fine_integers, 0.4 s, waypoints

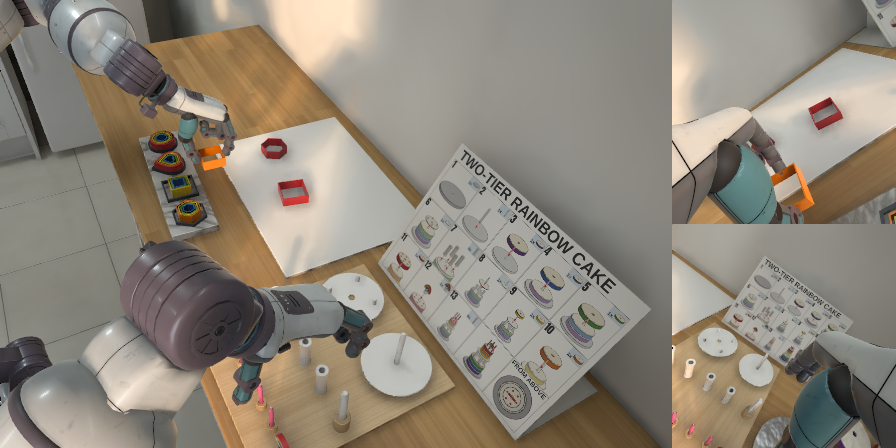R 518 -584 1126, 0 0 -100, 100 0 0, 119, tips 21 -14 152, 30 130 154, 6 130 155. L 674 68 952, 3 -1 -100, -99 14 -4, 29, tips 21 -24 153, 22 -90 155, 8 -56 78. Base. Camera 339 -887 1711, 42 58 -70, 84 -54 6
51812,-58373,112632,22211,22214,29,11900,2132,-1365,15189,2992,12959,15360,576,13026,15451,67440,6779,95192,-20469,23563,-465,2895,2135,-2357,15345,2190,-9002,15463,845,-5582,7815,0,0,0

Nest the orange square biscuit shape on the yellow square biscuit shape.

51810,-58375,112589,22203,22207,13,11900,2125,-1353,15192,2996,12954,15362,572,13023,15453,59350,6558,93966,-20393,23824,-245,1372,2166,-3353,15202,2317,-8098,15358,845,-5585,7802,-6,3,1
